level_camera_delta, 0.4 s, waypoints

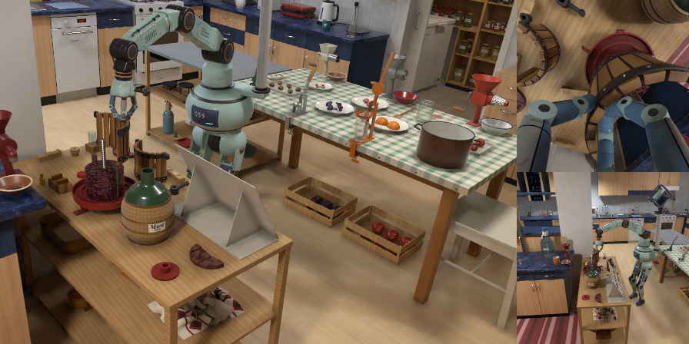R -441 690 1755, -3 100 -5, -69 -6 -73, 6, tips 0 -16 145, 5 6 141, -5 7 141. Base. Camera 1021, 4 44 90, 100 -8 0

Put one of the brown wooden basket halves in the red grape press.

R493582500497493495509t500525485i478484480m521483480
